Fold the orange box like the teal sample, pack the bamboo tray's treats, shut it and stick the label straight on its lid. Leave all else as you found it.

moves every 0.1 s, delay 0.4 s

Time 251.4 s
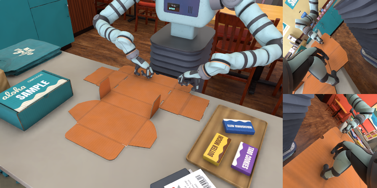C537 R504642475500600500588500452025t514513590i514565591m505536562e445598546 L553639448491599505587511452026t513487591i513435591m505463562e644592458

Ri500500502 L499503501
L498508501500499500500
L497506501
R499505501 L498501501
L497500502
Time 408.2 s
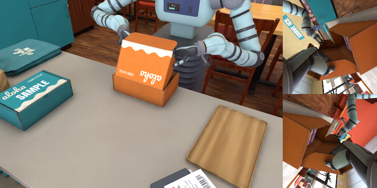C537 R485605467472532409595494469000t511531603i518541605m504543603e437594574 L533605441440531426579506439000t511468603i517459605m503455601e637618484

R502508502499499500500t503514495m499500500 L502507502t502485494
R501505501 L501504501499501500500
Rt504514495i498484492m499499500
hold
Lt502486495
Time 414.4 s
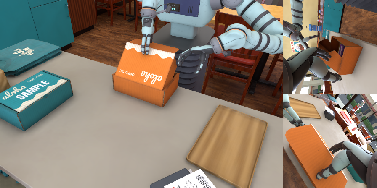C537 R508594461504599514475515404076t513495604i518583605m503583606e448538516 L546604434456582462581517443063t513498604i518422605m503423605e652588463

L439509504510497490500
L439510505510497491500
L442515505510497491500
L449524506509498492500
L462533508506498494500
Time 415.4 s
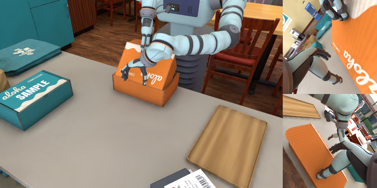C537 R507594461504599514475515404076t513495604i518584605m503583606e448538516 L494617427495600503591506458068t513501604i518420605m503421605e582576445

L501499502
hold
hold
hold
hold
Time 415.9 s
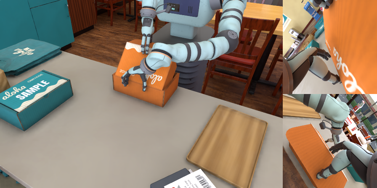C537 R507594461504599514475514404076t512495604i518584605m503583606e448538516 L494624430494600502590506458068t513501604i518420605m503421605e583581447

R501500501
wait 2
R499495498496501501500
R497493496492501502500
R498497499490501503500
R500504502488500504500
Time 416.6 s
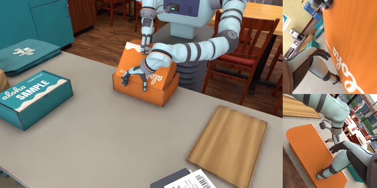C537 R508594461504599514475514404076t512495604i518584605m503583606e448538516 L494624430494600502590506458068t513501604i518420605m503421605e583581447

R501508503486500505500t500501501
R500510502486500504500
R499512500487499504500
R498514497488499503500
R497516494493500502500
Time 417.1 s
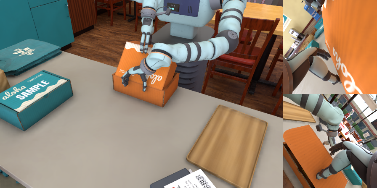C537 R506594460499600496473496404076t513495604i518584605m503583606e447539517 L494624430494600502590506458068t513501604i518420605m503421605e583581447

R495516491499500501500t500503501
R494515488504500499500
R493513487507500498500
R495510492506500498500t500505501
R499508499503501499500t500506501
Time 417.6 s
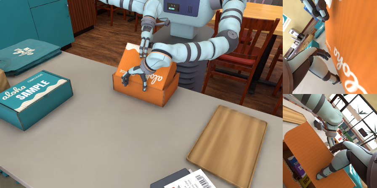C537 R505602457494597478474477406077t513493604i518584605m503583606e446548516 L494624430494600502590506458068t513501604i518420605m503421605e583581447

R502509504498500500500t499507501
R504511507494500501500
R504511508494500502500
R505512509495500502500t499505500
R506511510497500501500 Lt501500500
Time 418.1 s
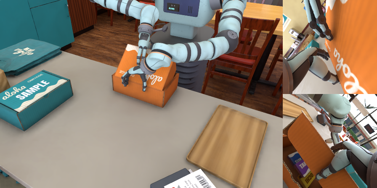C537 R503608454496599487473486405078t513493604i518584605m503583606e446551516 L494624430494600502590506458068t512501604i518420605m503421605e583581447

R506509509498499501500i500495501
R504507507500499500500t499504501i500493502m501496500
R504504506503500499500i500492502m501494500 Lt501500501
R503502505i500491502
Ri500490502m501492501
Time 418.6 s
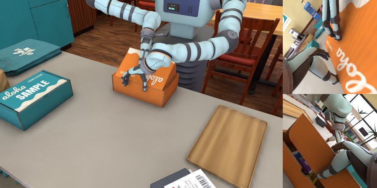C537 R505614457494597477474476406080t513495604i517589604m503588605e446558516 L494624430494600502590506458068t512501604i518420605m503421605e583581447

R502501502i500489502m501492501 Lt500499500
Rm501491501
Ri501489502
Ri501489503m501491502
R502501503505499499500t499507502i500488503e500494499
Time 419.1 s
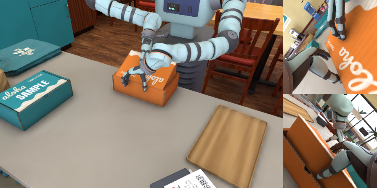C537 R506615459494597478474477406080t513494604i517588604m503587604e447559516 L494624430494600502590506458069t513501605i518420605m503421605e583581447

R502502503508498498500i500488503m501491501 L500496501
R502502502511499497500 L499486498
R502505502514499496500m501490500 L501475495t499499499i500504500m500503500
R501507501517499495500t499509502i500492502m501495501 L517467491496500502500t499493499i500509500m500509500
R501508500519500494500t500515502i500489502m501493501 L535466490492501505500t500489500i500513500m500512500
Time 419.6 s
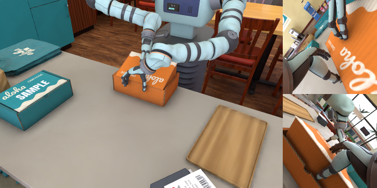C537 R506615459494598481475480405079t513493604i518585605m503586605e447559516 L494624430494600502590506458068t513501605i518420605m503421605e583581447

R502507499518500495500t499520503i500487503m500492502 L550474491489501507500t500488500i500513500m500512500
R502505500514499496500t499520503i500489502 L558482493488502507500t500488500i500512500m500512500
R501503501508499497500t499493499i500505499m500499501 L559486496488502507500t500490500i500505500m500505500
R501504503i500508498m500501500 L556487497489502507500t500497500i500504500m500505500
Ri501510497 L550489497490502506500t500497500
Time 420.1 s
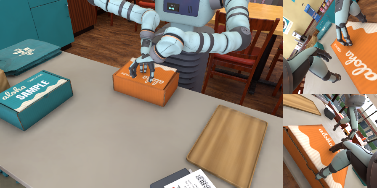C537 R506617460501600504474505404074t514496605i518582606m504586605e447554515 L504609426489599493590507457050t513493604i518431605m503430605e592577443

Rm501500501 L544491496491502505500t500499500m500501500
Ri500501499 L535493497493502503500t500491498i500506499m500503499
R500504502i500498501 L525495498495502502500t500499500i500501500m500501500
L513497499497501501500t500492498i500505499m500503499
Rm502500502 L504498500t500503501i500497501m500499501
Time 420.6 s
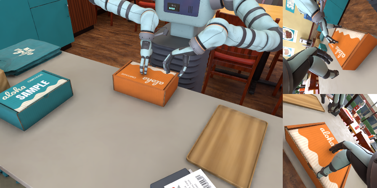C537 R507617460503599513475513404076t512496605i518585605m503585604e448553514 L534602423476593472588508452031t513483605i518440605m503439605e627578445

Ri500499500 L500499501500500500500
Rm502499502 Lt500504501
R501502502 Li500499500
R501490502
R501476502
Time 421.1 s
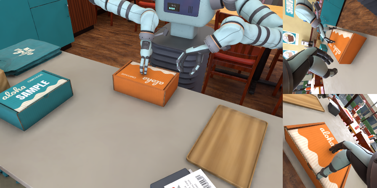C537 R506617459503599512475513404077t512495605i518584606m503584604e448553514 L543601422473590466586508450024t513478604i518442605m503441605e639577449

R501466502m499500500
R500466503501500500500
R500478502
Rm500500499
hold
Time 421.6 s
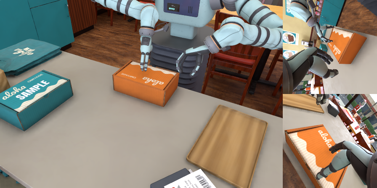C537 R507611459504599514475515404076t512495605i518583605m505583606e448550514 L543601421473590467586508450028t513481604i518440605m503440606e639577449

hold
hold
hold
R499498502
hold
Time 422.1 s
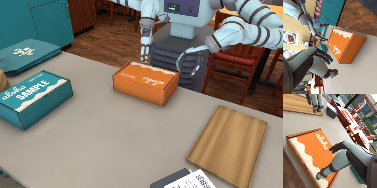C537 R507604460504599515475515404076t512495605i518583605m504583605e448543515 L543601422473590467586508450028t513481604i518440605m503440606e640577449

R499499502
hold
hold
hold
B500502497
B500510488
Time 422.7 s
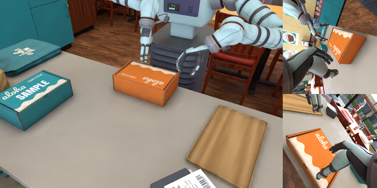C537 R506604460504599515475515404076t512495605i518583605m504583605e448543515 L543601422473590467586508450028t513481604i518440605m503440606e640577450

B499520475
L503499500 B499530462
B500539451
B501547442
B501553435
B501557429
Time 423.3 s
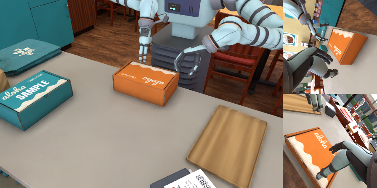C537 R505604461505599514472515405076t512495605i518583605m504583605e450543518 L540601421472590468584507447028t513481604i518440605m503440606e639577445

L500499500 B501558427
B501558427
B501556429
B501553434
B500547442
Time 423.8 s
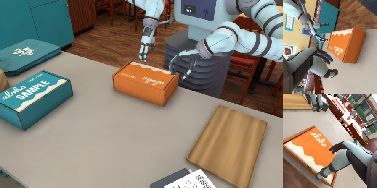C537 R509604462508599513451515414076t512495605i518583605m504583605e467543530 L533601415465590475570508429028t513481604i518440605m503440606e634577416

B500539451
B500530461
B500521473
B500511487
hold
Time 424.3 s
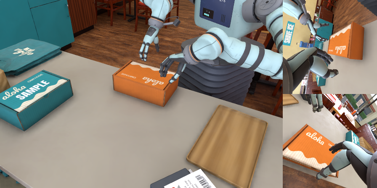C537 R511604462511599511430515430076t512495605i518583605m504583605e488543540 L523601411459590485549508413028t513481604i518440605m503440606e620577386

hold
hold
hold
hold
hold
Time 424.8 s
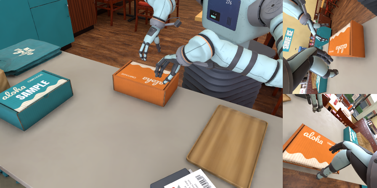C537 R512604463512599510424515437076t512495605i518583605m504583605e496543542 L519601410458590489541508409028t513481604i518440605m503440606e614577377

hold
hold
R494498500499498500500t500502500i500497500m500496500 L505499491494504500500
R488497497498494500500t500504500i500495500m500495500 L511500478486510501500
R488497496496487501500i500495500m500495500 L516502466479515502500
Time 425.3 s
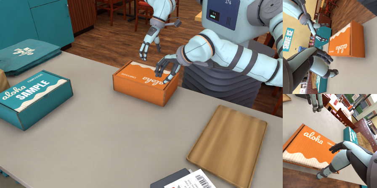C537 R512604463512599510424515436076t512495605i518583605m504583605e496543542 L519601410458590489542508409028t513481604i518440605m503440606e614577377

R490499497494479502500t500503500i500495500m500495500 L520504456473518502500
R489499497493476502500t500503500i500495500m500495500 L522504452470520501500
R488499497493476502500t500503500i500495500m500495500 L523503452470521501500
R486500497493475502500t500503500i500495500m500495500 L523504451470521501500
R485501497493475501500t500503500i500495500m500495500 L523504450470520502500
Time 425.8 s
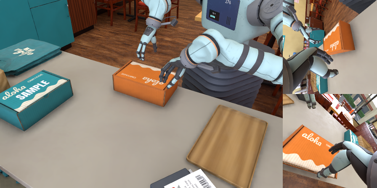C537 R508603461510599508432513428068t512498605i518579605m504579605e495546545 L523602401455586478529491405028t513481604i518440605m503440606e618574376

R484501496494475501500t500503500i500495500m500495500 L523504450470520502500
R484500496493475502500i500495500m500495500 L523505450469520502500
R484500495493475502500t500503500i500495500m500495500 L523509450470520502500
R483500495493476502500t500503500i500495500m500495500 L522512451472519501500
R483500495493476502500i500495500m500495500 L520517454478514501500e519513506
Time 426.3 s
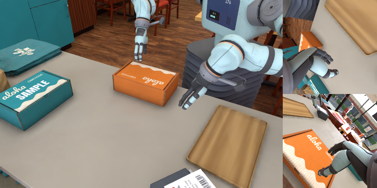C537 R500604458506600499472501404057t512502605i518571605m504572605e495555555 L536604373439565455494440420029t513481604i518440605m503440606e630568374

R483500496493475503500t500503500i500495500m500495500 L518521458484510501500
R484500496493476502500t500503500i500495500m500495500 L516522463488507501500
R485500496493477502500t500504500i500495500m500495500 L514520469489506501500
R487500497494480502500t500504500i500495500m500495500 L512517476491505501500
R489500498495483502500t500504500i500495500m500495500 L509512483494503501500
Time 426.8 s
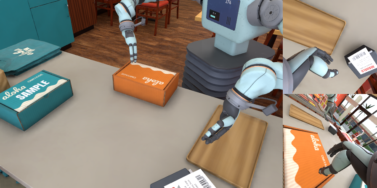C537 R491605454506599489518488402045t512506605i518564605m504564605e496564553 L547610346421540454474410466029t513481604i518440605m503440606e644569377

R491499498496486502500t500505500i500495500m500495500 L505506492
R494499499497489501500t500506500i500495500m500495500 L502501499499500500500
R497499500t500506500i500495500m500495500 L501498501
R499499501500499501500t500507500i500494500m500495500
Rt500507500i500494500m500495500
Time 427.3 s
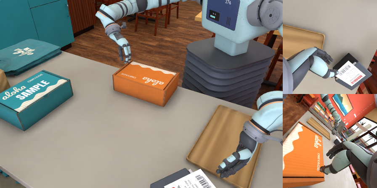C537 R482606451510597480558478421032t512511605i518556605m504556605e498570539 L554621329415531458472405486029t513481604i518440605m503440606e648576379

R501498502500500500500t500507500i500494500m500495500
Rt500507500i500494500m500495500
Rt500507500i500495500m500495500
Rt500507500m500495500
Rt500507499
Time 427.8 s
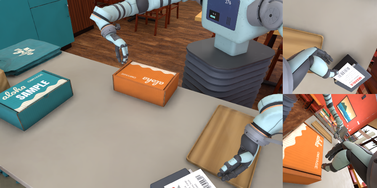C537 R481606450511597479564477426017t513520605i518549606m504549605e499570536 L554621329415531457472405486029t513481604i518440605m503440606e648576379

Rt500507500
Rt500506500 L500497501
Rt500506500
Rt501506498i500497499m500499499
Rt500504498i500497499
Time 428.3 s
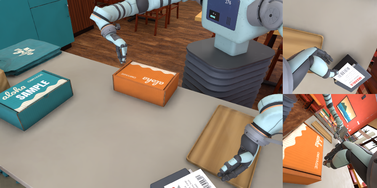C537 R481606451511597479564477426000t513529605i518542606m504542605e499570536 L554621329415531457472405486029t513481604i518440605m503440606e648576379

Rt500502499i500498500
Rt500503499i499497499
Rt501505499
L494499499
L484502494
